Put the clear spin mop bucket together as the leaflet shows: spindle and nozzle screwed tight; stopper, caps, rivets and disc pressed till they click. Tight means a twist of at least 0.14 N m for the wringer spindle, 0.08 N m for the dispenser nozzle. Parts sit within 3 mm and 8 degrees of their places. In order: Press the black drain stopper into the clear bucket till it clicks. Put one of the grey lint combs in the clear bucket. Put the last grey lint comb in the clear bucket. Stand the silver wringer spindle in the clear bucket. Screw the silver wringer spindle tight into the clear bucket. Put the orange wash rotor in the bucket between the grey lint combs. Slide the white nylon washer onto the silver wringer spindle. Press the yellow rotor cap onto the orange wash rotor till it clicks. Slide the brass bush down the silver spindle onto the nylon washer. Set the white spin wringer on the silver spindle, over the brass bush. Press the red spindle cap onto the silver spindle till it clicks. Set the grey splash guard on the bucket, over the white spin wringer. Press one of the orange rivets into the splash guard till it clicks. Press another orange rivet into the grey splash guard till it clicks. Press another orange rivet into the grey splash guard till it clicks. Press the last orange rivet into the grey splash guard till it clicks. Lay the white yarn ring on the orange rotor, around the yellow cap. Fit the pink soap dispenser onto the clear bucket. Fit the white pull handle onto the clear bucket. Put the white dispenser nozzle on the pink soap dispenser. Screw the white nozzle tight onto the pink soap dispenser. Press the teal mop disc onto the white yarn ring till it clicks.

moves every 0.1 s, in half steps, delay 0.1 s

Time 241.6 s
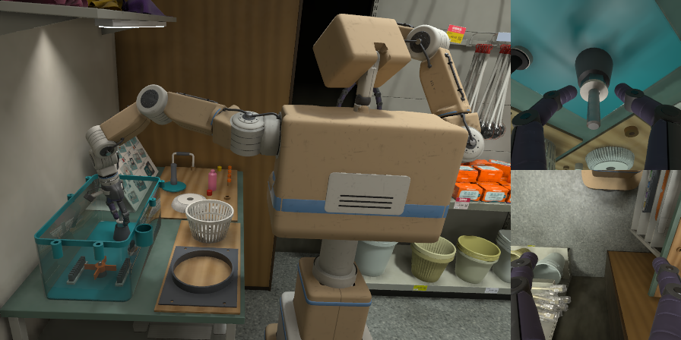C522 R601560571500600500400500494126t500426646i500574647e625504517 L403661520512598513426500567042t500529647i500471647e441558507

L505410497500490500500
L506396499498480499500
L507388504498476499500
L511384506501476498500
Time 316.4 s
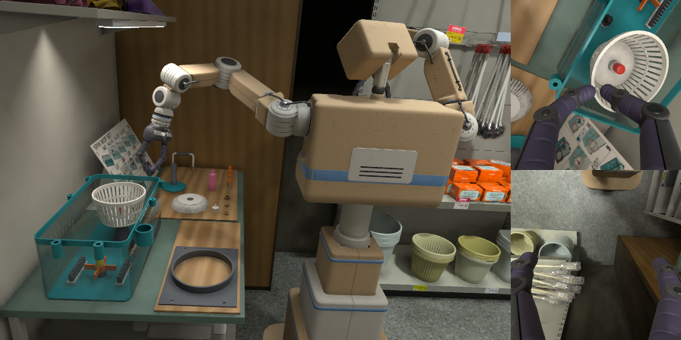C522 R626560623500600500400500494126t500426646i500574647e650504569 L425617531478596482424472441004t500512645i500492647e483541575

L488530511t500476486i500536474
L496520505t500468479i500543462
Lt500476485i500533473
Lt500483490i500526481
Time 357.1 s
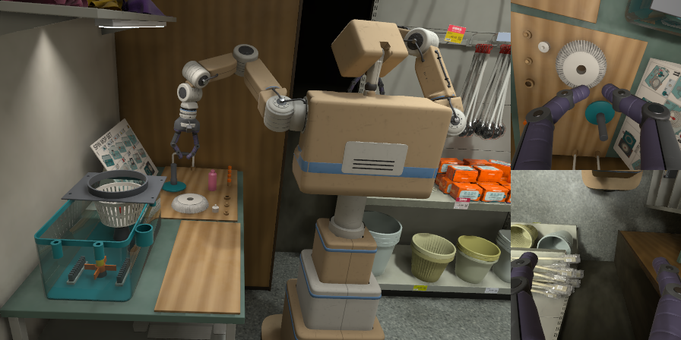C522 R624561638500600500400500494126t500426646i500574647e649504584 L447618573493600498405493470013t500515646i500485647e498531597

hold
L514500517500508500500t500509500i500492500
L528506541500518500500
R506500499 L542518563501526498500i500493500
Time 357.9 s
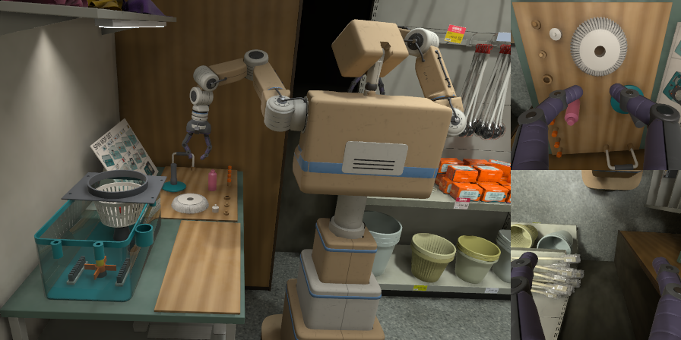C522 R625561638500600500400500494126t500426646i500574647e649504583 L457625590494600499400494494030t500524646i500477647e509536604

L554534583503536497500
L552534584501536498500
L552534584500536497500
L552536582500534497500
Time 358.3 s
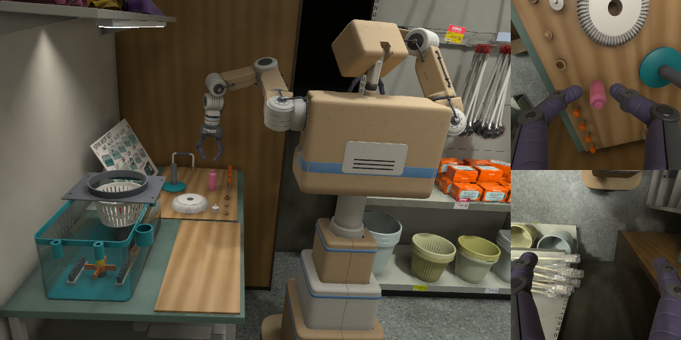C522 R624561638500600500400500494126t500426646i500574647e649504583 L467632608496600500402496520030t500524646i500477647e520542609

L550540580501534498500
L550544580501534498500
L547546578501534498500
L542554571501534498500
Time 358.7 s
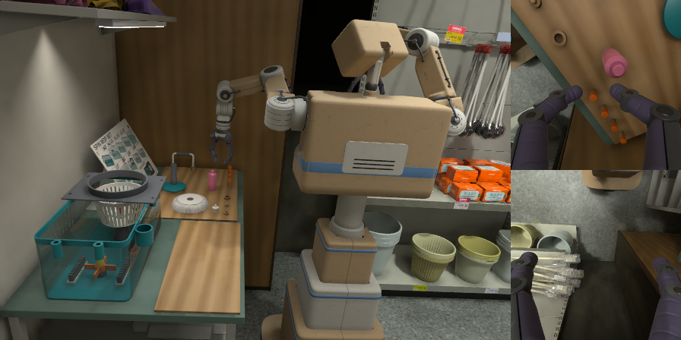C522 R624561638500600500400500494126t500426646i500574647e649504583 L478642626498600500410498544030t500524646i500477647e526549612

L539562560501534498500
L527564540501526498500
L512554520501516498500
L503532505503508500500
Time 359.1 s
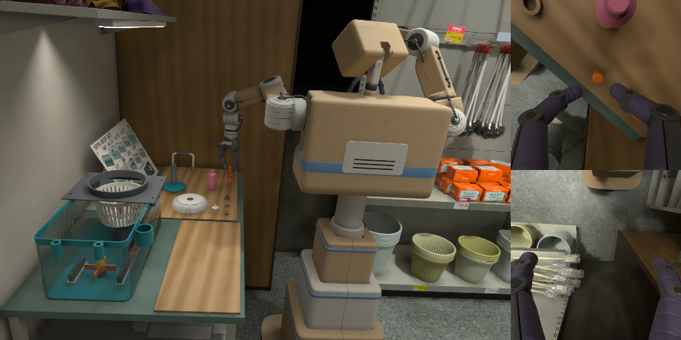C522 R624561638500600500400500494126t500426646i500574647e649504583 L485655640500600499423500564030t500524646i500477647e526559614

hold
L501498496502500501500
hold
L501498498
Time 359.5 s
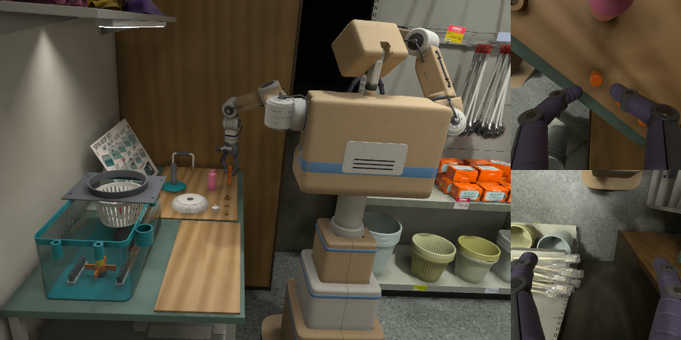C522 R624560638500600500400500494126t500426646i500574647e649504583 L486660641500600500425500566030t500524646i500477647e525563614

L501510498
L503524497
L503530497
L501528498499500502500
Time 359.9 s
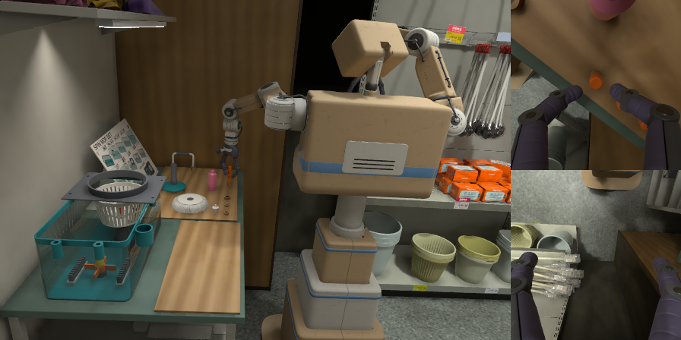C522 R624561638500600500400500494126t500426646i500574647e649504583 L486663641500600500425500566030t500524646i500477647e525565614

L503522500
L504512498
L503502497
hold
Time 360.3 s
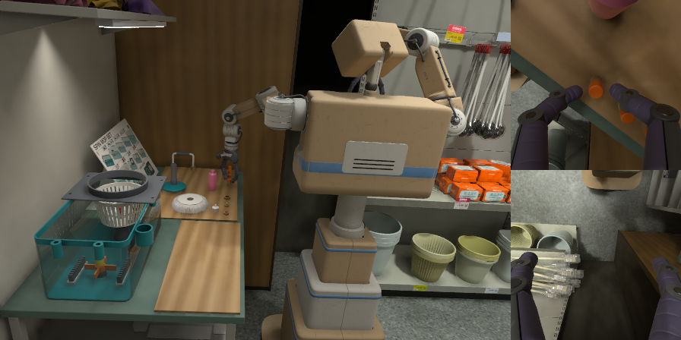C522 R624561638500600500400500494126t500426646i500574647e649504583 L486668641500600499425500566030t500524646i500477647e524568614

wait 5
Lt500494500i500506500
hold
Lt500494500i500506500
Lt500494500i500506500
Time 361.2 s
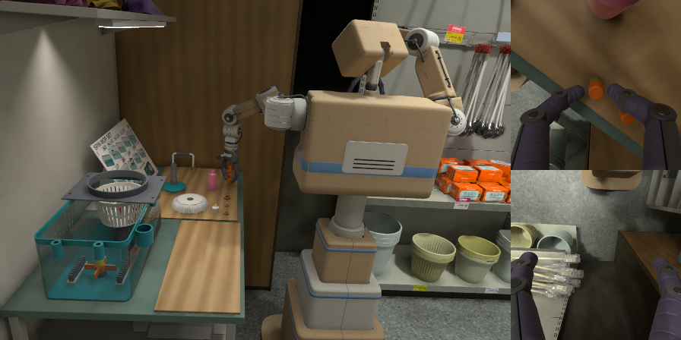C522 R624561638500600500400500494126t500426646i500574647e649504583 L486668641500600499425500566022t500519646i500481647e524569614

Lt500494500i500506500
Lt500494500i500506500
Lt500494497i500510496
Lt500488494i500519491
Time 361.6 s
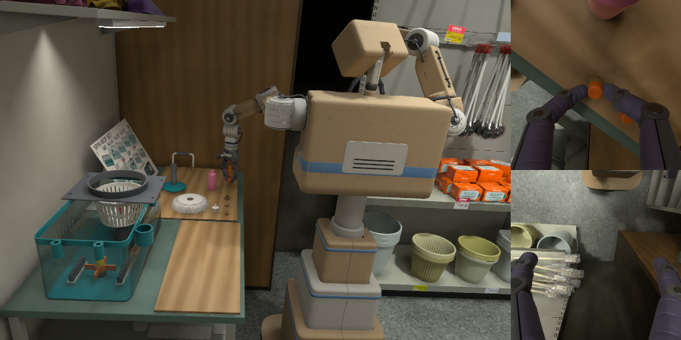C522 R624561638500600500400500494126t500426646i500574647e649504583 L486668641499600500425500566014t500515647i500484648e524568614

Lt500483491i500527486
Li500525487
L501480498t500482492i500526487
L503450497500498500500
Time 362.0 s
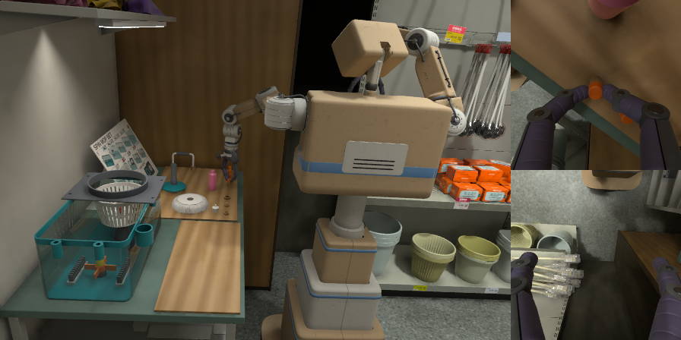C522 R624561638500600500400500494126t500426646i500574647e649504583 L486668641500600499425500566011t500514646i500486647e524569614

L497426487500490500500
L489414470500476500500
L477418450500466500500e498432493
L469426433498464499500e489438491
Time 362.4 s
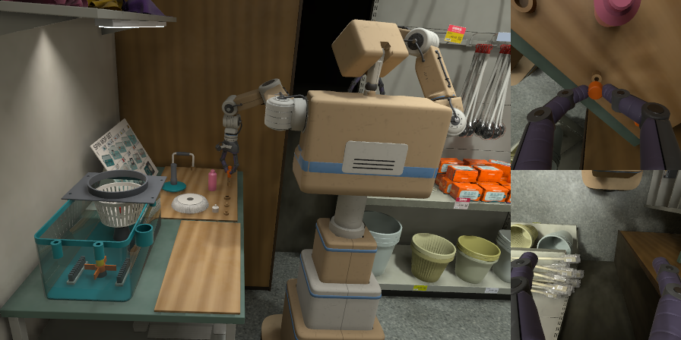C522 R625561638500600500400500494126t500426646i500574647e649504583 L484655638499600500420499560011t500514646i500486647e526559614

L461438421498462499500e482452490
L458448416498462499500e476464491
L459458412498464499500
L456462409497464500500
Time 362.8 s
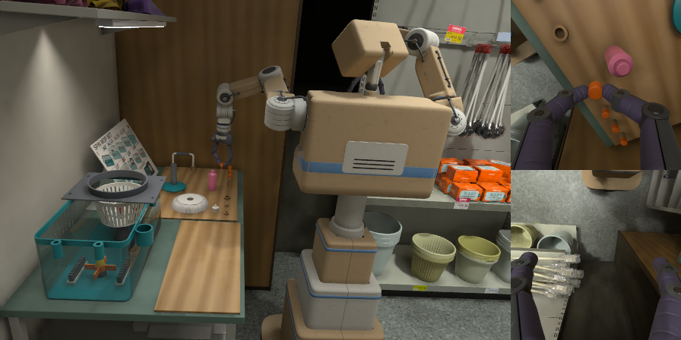C522 R624561638500600500400500494126t500426646i500574647e649504583 L477642623500600500407500536011t500514646i500486647e524548612

L454464408497462500500
L454468408498462499500
L456470409500464500500
L454470408499464502500
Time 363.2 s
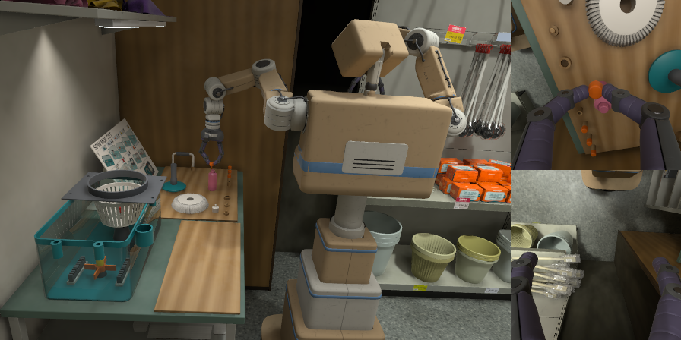C522 R624561638500600500400500494126t500426646i500574647e649504583 L467635604500600500400500510011t500514646i500486647e515542609

L456470409497464500500
L454470408498462499500
L454470408500462500500
L455470406499462502500
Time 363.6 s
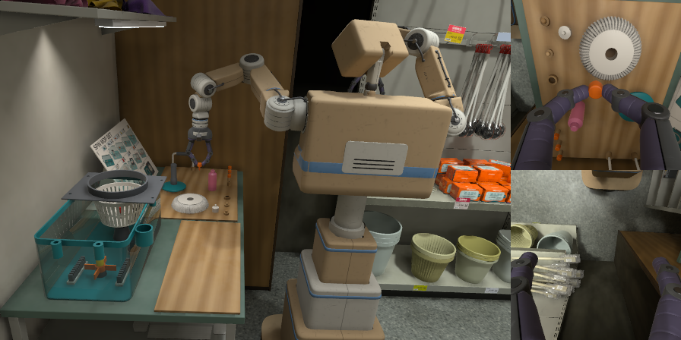C522 R624561638500600500400500494126t500426646i500574647e649504583 L457629585501600500402501483011t500514646i500486647e503538603

L455470406497464500500
L456470409498464499500
L454470411500464500500
L454470408499464502500
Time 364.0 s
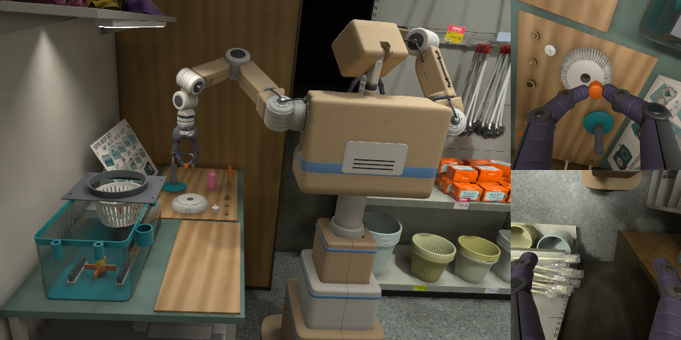C522 R624561638500600500400500494126t500426646i500574647e649504583 L448624566501600500410501457011t500514646i500486647e489534593

L456470409499464502500
L457472413499464502500
L464482424500468500500
L475496443500478500500
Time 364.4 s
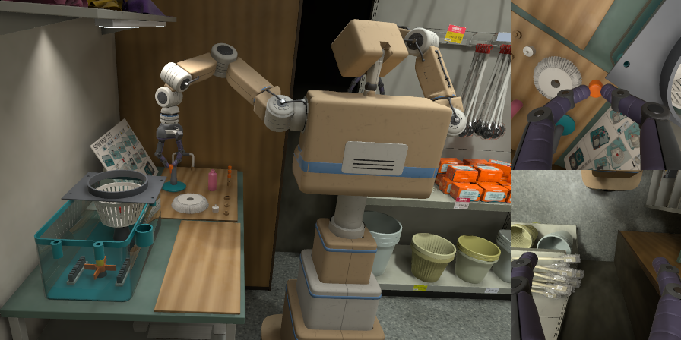C522 R624561638500600500400500494126t500426646i500574647e649504584 L438618547501600500425501434011t500514646i500486647e478530578

L485502467499488502500
L494500485499494502500
L501498496
hold
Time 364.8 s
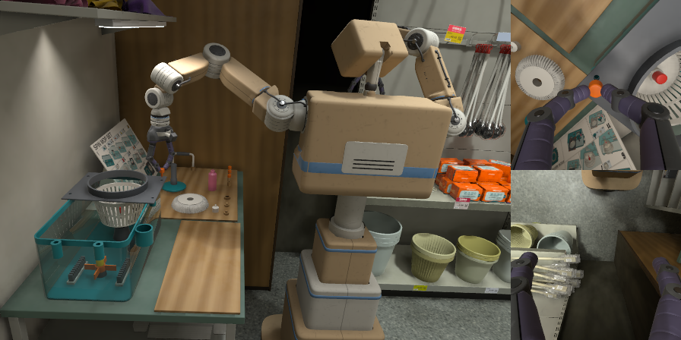C522 R624561638500600500400500494126t500426646i500574647e649504584 L434618539501600500433501426011t500514646i500486647e473531571

hold
L500498500494500495500
L499502502488500490500
L496504502485500487500
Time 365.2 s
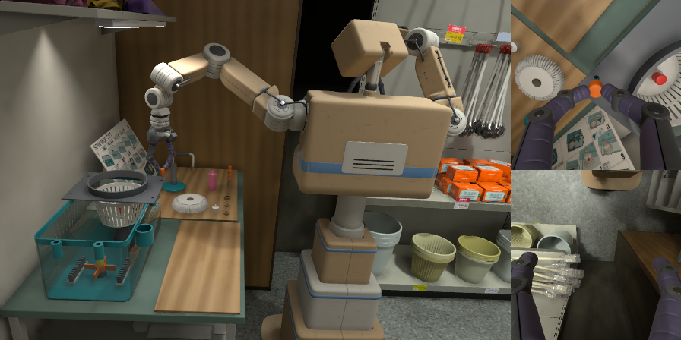C522 R624561638500600500400500494126t500426646i500574647e649504584 L434618539502600498433500426011t500514646i500486647e473531572

L497502503487500487500
hold
L501498498497498497500
hold
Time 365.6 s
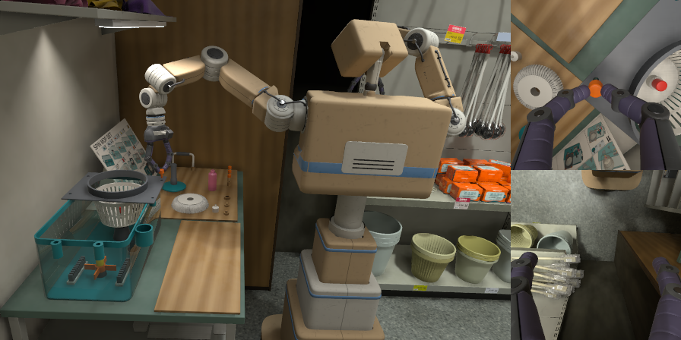C522 R624561638500600500400500494126t500426646i500574647e649504584 L433619539511599490433499426011t500514646i500486647e472533572

L504496498500500500500
hold
hold
L503498497
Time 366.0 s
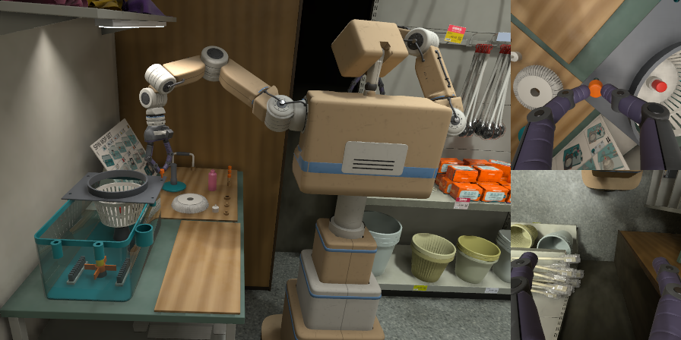C522 R624561638500600500400500494126t500426646i500574647e649504584 L433619539511599489433499425011t500514646i500486647e472533572

L503502497
L503504497500500497500
L503506497
L501508498
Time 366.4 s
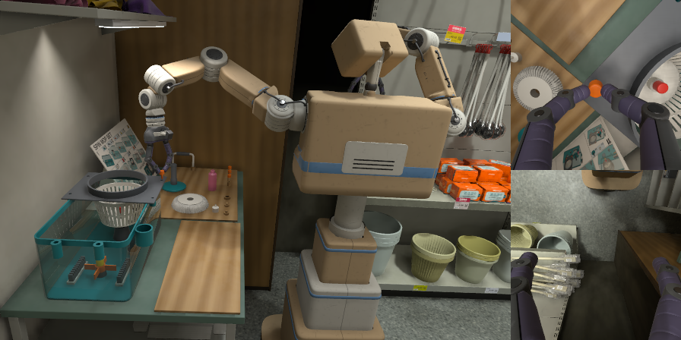C522 R624561638500600500400500494126t500426646i500574647e649504584 L433620539512599489433500425011t500514646i500486647e471534572

L501508498500500500500
L503508497
L503508497
L503510497
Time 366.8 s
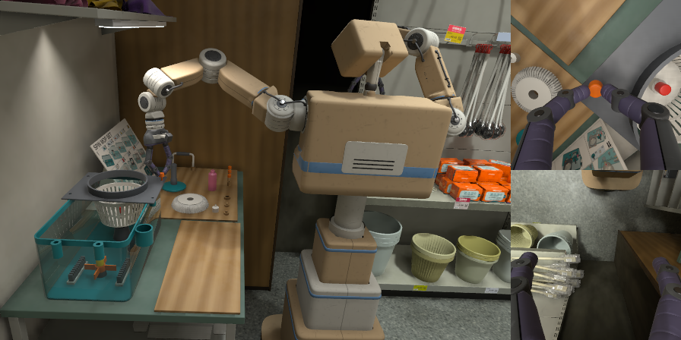C522 R624561638500600500400500494126t500426646i500574647e649504584 L433622539513599489433500425011t500514646i500486647e471535571

L503508497
L504508498
L504508498
L501506498
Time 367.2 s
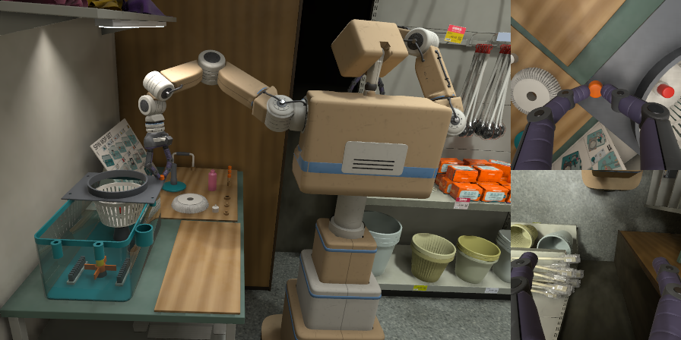C522 R624561638500600500400500494126t500426646i500574647e649504584 L433625539513599489433500425011t500514646i500486647e470536572

L501504498
hold
hold
L501498498
hold
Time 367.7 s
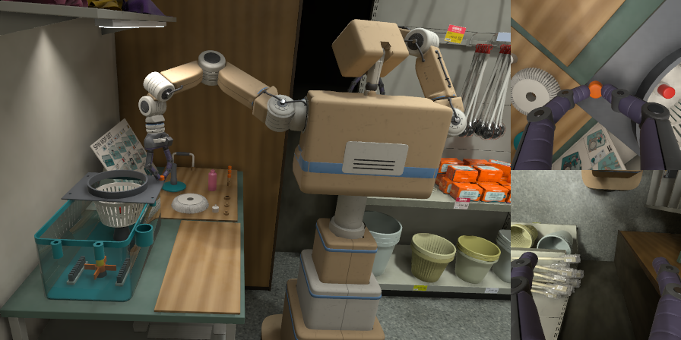C522 R625561638500600500400500494126t500426646i500574647e649504584 L433626539513599489433500425011t500514646i500486646e470537572

hold
hold
L503496497
hold
L501498498
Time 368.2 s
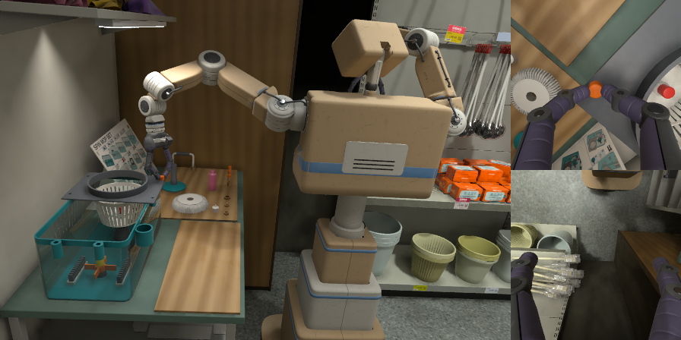C522 R624561638500600500400500494126t500426646i500574647e649504584 L433625539513599489433500425011t500514646i500486647e470537571

hold
hold
L503496497
hold
hold
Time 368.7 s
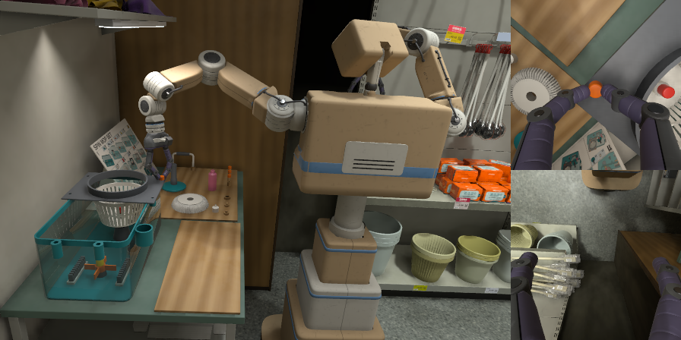C522 R624561638500600500400500494126t500426646i500574647e649504584 L433625539513599489433500425011t500514646i500486647e470537572

hold
Lt500490496i500517493
Lt500498499i500503499
Lt500502500i500498500
Lt500504500i500497500
Lt500506500i500495500
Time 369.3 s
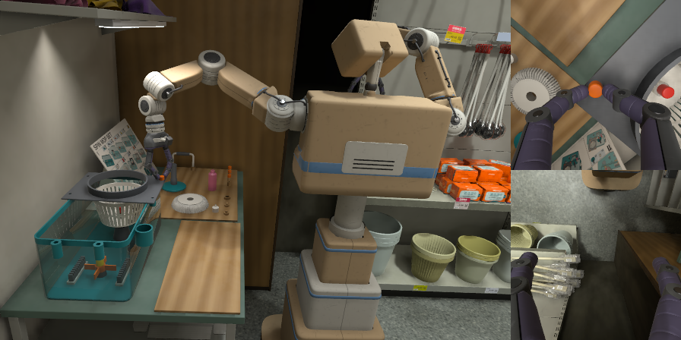C522 R624561638500600500400500494126t500426646i500574647e649504584 L433625539513599489433500425015t500516646i500484647e470537572

Li500495500
Li500497500
hold
L503492500
L502480501
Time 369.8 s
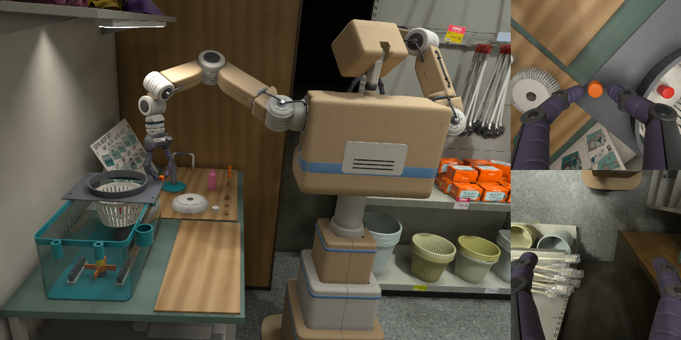C522 R624561638500600500400500494126t500426646i500574647e649504584 L433625539513599489433500425025t500521646i500480647e470537572

L506474505
L520482517
L529496521
L520506514
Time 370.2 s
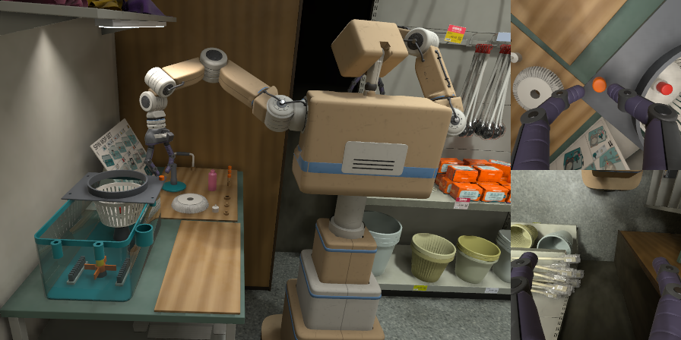C522 R624560638500600500400500494126t500426646i500574647e649504584 L434622541512599489433500425025t500521646i500480647e472534573

L507512504
L503516497
L503518497
L504516498t500501501
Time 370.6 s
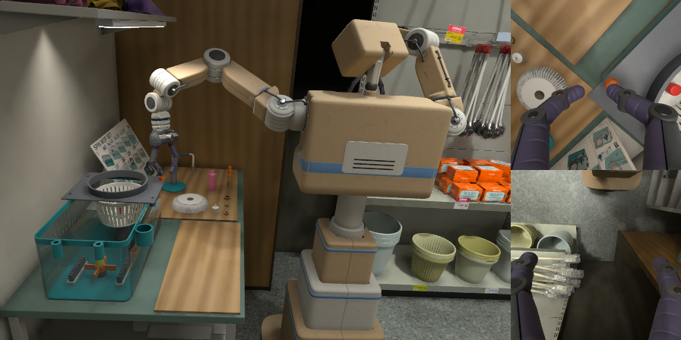C522 R625561638500600500400500494126t500426646i500574647e649504584 L436623543512599488433499425024t500520645i500480647e473535576

L504508498t500502502
L504486498
L504470498t500503503
L504474498t500501501
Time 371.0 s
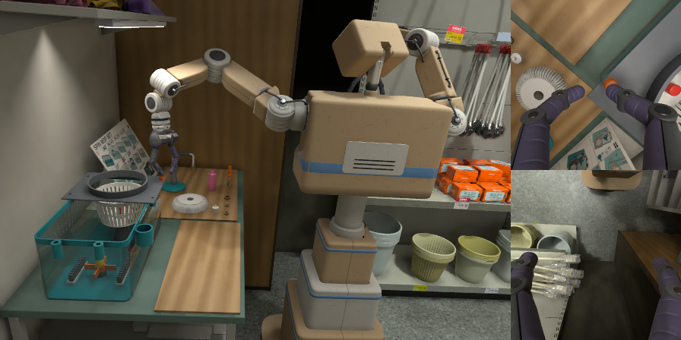C522 R624561638500600500400500494126t500426646i500574647e648504584 L436623543512599488433499426024t500520646i500480647e473535576

hold
L505494497t500499499
L503496497
L505496504500502500500t500503499i500497499
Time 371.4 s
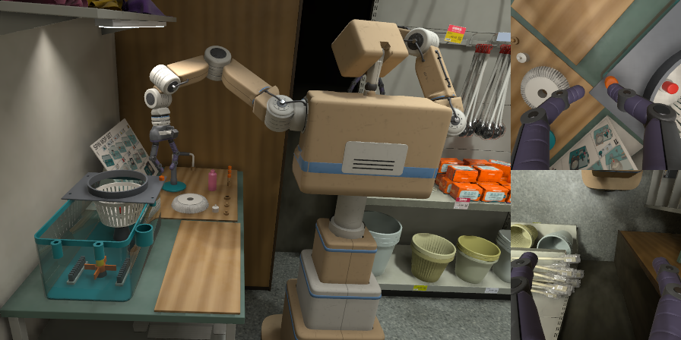C522 R625561638500600500400500494126t500426646i500574647e649504584 L437620543512599489433500425025t500521647i500480647e474533576

L512492520500510500500i500497500
L524490543502518501500
L535502568503526503500i500499500
L542514584503532503500
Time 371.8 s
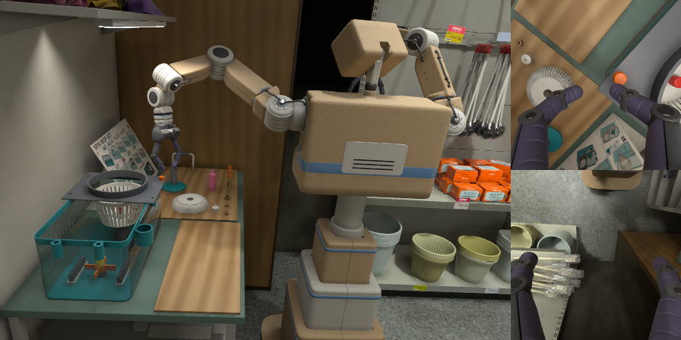C522 R624560638500600500400500494126t500426646i500574647e649504584 L438619546512599488430500429029t500523646i500478647e477533580

L544520588503536503500
L544522591504536501500
L544520591504536501500
L544520588504536501500
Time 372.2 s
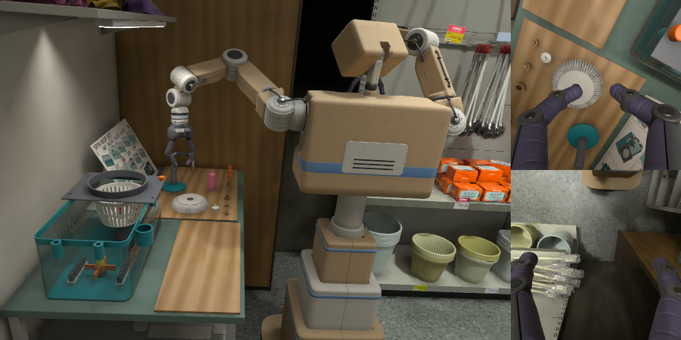C522 R624561638500600500400500494126t500426646i500574647e649504583 L447624567507599488413500450030t500524646i500477647e490535594

L546520589504536501500
L546520589506536499500
L544520588506536499500
L544520591504536501500
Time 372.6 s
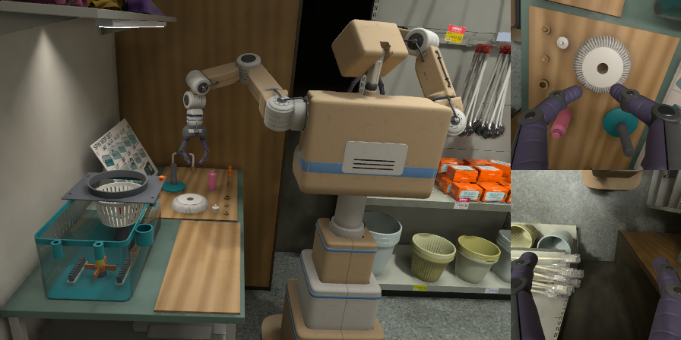C522 R624561638500600500400500494126t500426646i500574647e649504583 L456629586503599489403500475030t500524646i500477647e503539604

L544520591506536502500
L544520591507536501500
L544520588506536499500
L544520588506536499500
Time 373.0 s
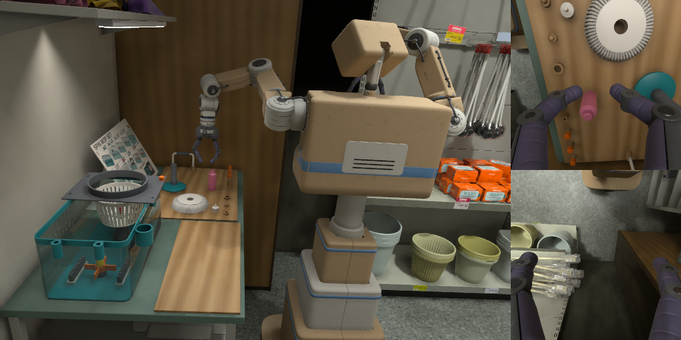C522 R624561638500600500400500494126t500426646i500574647e649504583 L464634606500600492400500501030t500524646i500477647e514543609

L546520589506536499500
L544522591506536499500
L544524588504536498500
L541526586505534497500
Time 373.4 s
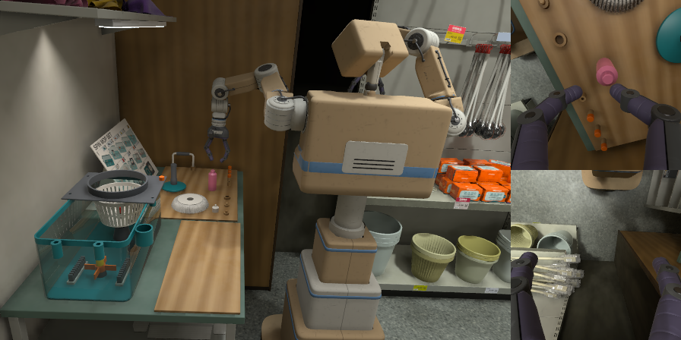C522 R624561638500600500400500494126t500426646i500574647e649504583 L472638623499600494403500524030t500524646i500477647e521547611

L541532586507536498500
L539538581506536499500
L537546575506534499500
L530552561507530498500
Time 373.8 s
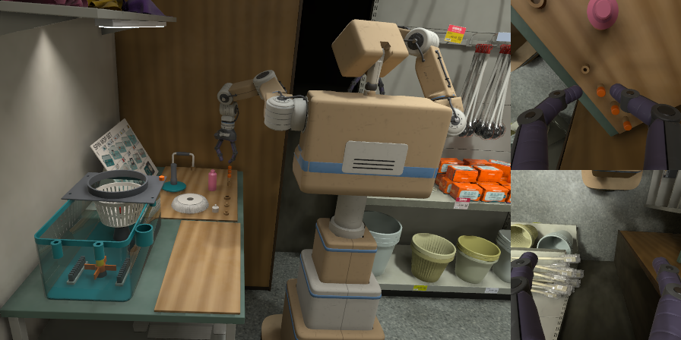C522 R624560638500600500400500494126t500426646i500574647e649504583 L482647645499600497415501552030t500524646i500477647e519555612

L518556538505524497500
L507548516504514498500
L502524501503506500500
L503504497
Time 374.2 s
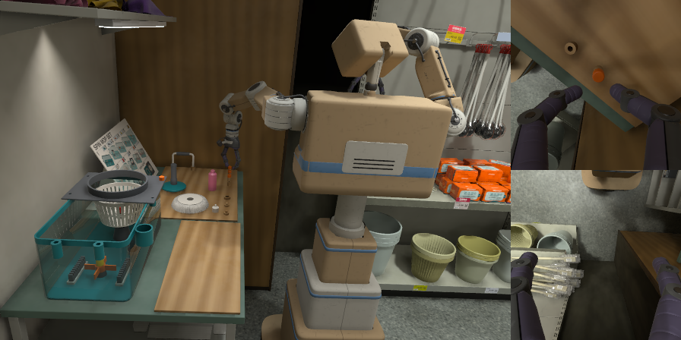C522 R624561638500600500400500494126t500426646i500574647e649504583 L486658655501600499425501566030t500524646i500477647e513565612

hold
hold
hold
hold
L501496493
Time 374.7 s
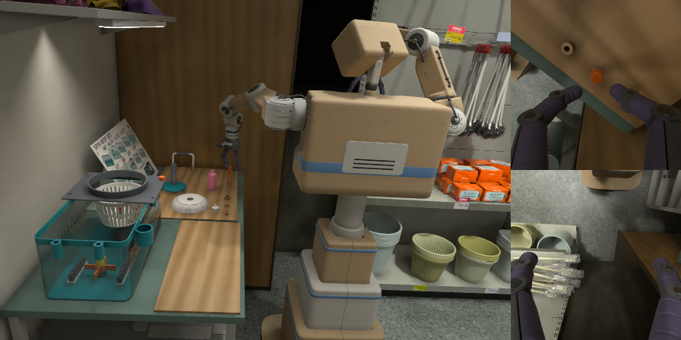C522 R624561638500600500400500494126t500426646i500574647e649504583 L486659655501600500426501567030t500524646i500477647e513566612

L501496493
hold
hold
L501512496
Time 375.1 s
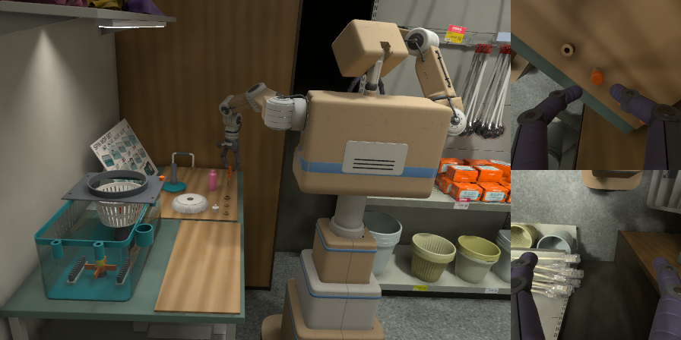C522 R624561638500600500400500494126t500426646i500574647e649504583 L485659654501600500426501567030t500524646i500477647e513566612

L500528497500500503500
L500534497
L501528496
L502520494
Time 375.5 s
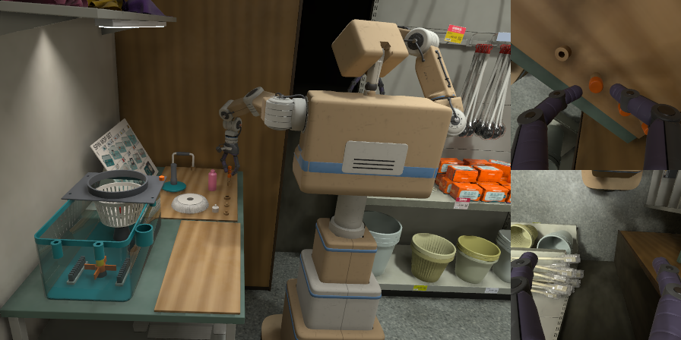C522 R624561638500600500400500494126t500426646i500574647e649504583 L485665654500600499426500567030t500524646i500477647e512570612

L504512495
hold
hold
L503496497
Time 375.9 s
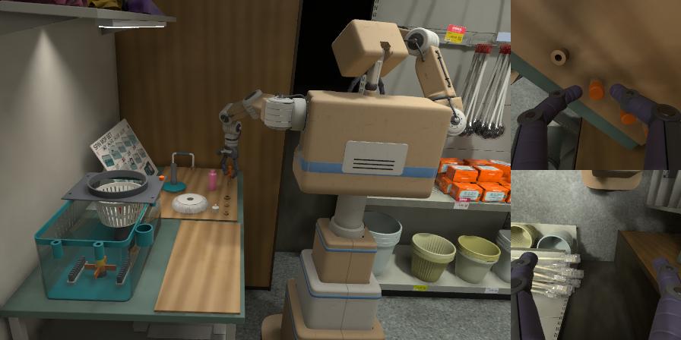C522 R624560638500600500400500494126t500426646i500574647e649504583 L485668654500600500426500567030t500524646i500477647e511573611

hold
hold
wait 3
L505494494
hold
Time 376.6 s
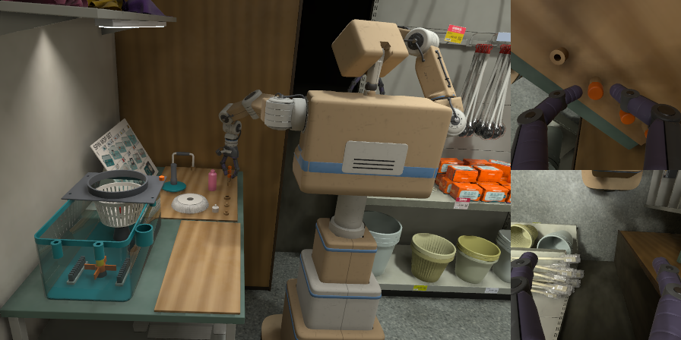C522 R624561638500600500400500494126t500426646i500574647e649504583 L485668655500600500426500567030t500524646i500477647e511573611

hold
hold
Lt500496500i500505500
hold
Lt500496500i500505500
